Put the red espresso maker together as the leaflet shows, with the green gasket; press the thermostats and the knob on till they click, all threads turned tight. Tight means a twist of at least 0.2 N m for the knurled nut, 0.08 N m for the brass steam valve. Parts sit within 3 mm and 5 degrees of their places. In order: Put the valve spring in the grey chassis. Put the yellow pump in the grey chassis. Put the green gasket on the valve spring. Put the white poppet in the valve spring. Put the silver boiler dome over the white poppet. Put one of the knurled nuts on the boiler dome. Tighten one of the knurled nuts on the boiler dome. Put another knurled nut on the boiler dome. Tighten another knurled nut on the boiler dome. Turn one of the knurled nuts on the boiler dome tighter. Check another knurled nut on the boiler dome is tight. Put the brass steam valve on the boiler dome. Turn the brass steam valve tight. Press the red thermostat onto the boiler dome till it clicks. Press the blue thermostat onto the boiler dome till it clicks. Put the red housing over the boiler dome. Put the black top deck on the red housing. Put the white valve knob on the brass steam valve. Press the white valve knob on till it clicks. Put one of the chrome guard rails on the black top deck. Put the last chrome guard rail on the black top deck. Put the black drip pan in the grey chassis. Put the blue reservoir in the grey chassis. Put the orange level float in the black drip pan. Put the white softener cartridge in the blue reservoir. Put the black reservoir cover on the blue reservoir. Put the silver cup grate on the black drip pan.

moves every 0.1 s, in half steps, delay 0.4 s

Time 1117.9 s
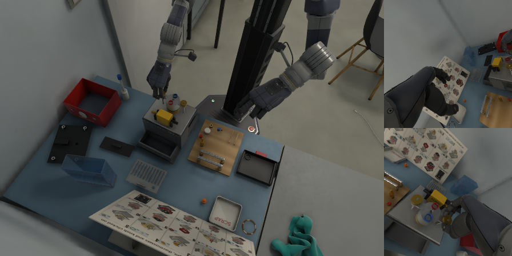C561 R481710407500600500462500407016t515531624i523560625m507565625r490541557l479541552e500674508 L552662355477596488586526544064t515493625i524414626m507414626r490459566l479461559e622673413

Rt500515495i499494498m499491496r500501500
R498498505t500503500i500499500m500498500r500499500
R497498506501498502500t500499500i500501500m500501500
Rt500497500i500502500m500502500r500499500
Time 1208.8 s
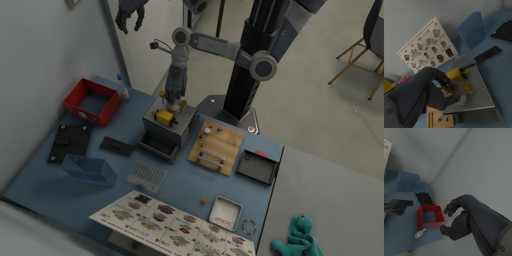C561 R452663447479597486418474448030t515524624i524569626m507569625r490540566l479539560e514677511 L490708402500600500521500598015t515468624i524438625m506439625r490460566l479461559e571664405

L503498501500554500500t500499500i500501500m500502499
L503500501500588500500t500495498i499501499m500503498r500500499e575518471
L504500500500602500500t501489497i499502499m500505498r500500497l500499498
L504498500501604502500t501487496i499504499m500506498l501500497e572500464
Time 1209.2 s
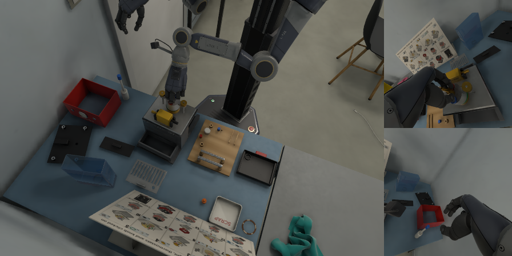C561 R452663446479597486418474448030t515524624i524569626m507569625r490540566l479539560e514677511 L490707402500600500529500596010t515466625i524442626m506441626r490460566l479461559e573665404

L503498501501604502500r500500497l501500497
L501498502499602503500i499506498r500500497l501500498
L501498502500596500500r500500497l500500498
L501500502500590500500r500500497l500500498e489444432
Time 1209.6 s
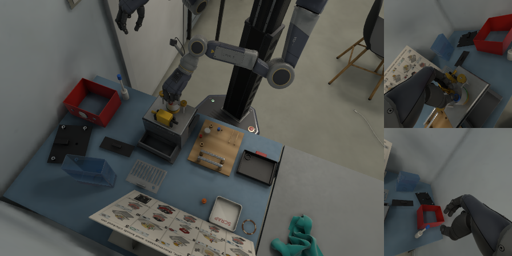C561 R452663446478597486418474448030t515524624i524569626m507569625r490540566l479539560e514677511 L491708402501600500590499543007t516464624i524442626m506442626r490460563l479461557e590667397

L503500501500588500500
L503498501502588499500t497489496r500499497l500499498
L501498502502590499500
L502498503500594500500
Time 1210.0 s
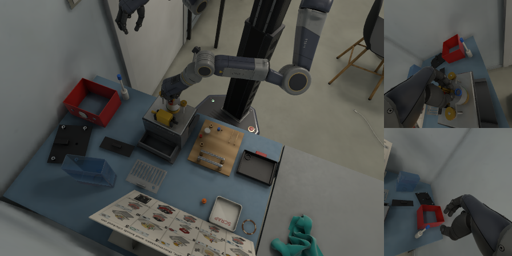C561 R452663446478597486418474448030t515524624i524569626m507569625r490540566l479539560e514677511 L491708402500600499596499473006t518464624i524443625m506443625r491460560l479461554e593658384

L502498503501598502500t492492497m500503499r499499498l500499498
L502498503503602501500t490494498m501501499
L503496505500594500500t489493497i499508497
L505496504500556500500t488492497i498509497r500498499l500499499
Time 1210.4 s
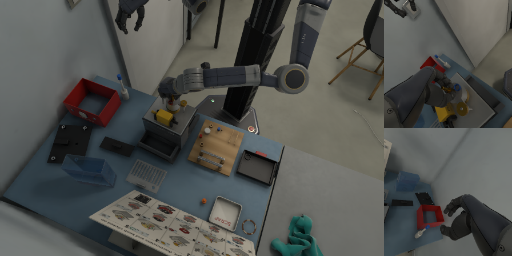C561 R452663446478597486418474448030t515524624i524569626m507569625r490540566l479539560e514677511 L491708401500600499556499417005t522462624i524441626m505445625r491459558l479460553e581649379

L504496502501520502500
Lt497489496
hold
hold
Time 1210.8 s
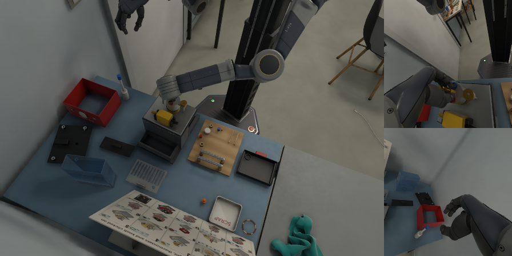C561 R451663446479597486418474448030t515524624i524569626m507569625r490540566l479539560e514677511 L490708401500600500506500400006t514464624i524441625m506445624r490458556l478458551e562641385

hold
hold
Lt498489497m500500501
Lt499495499i500504499m500500501
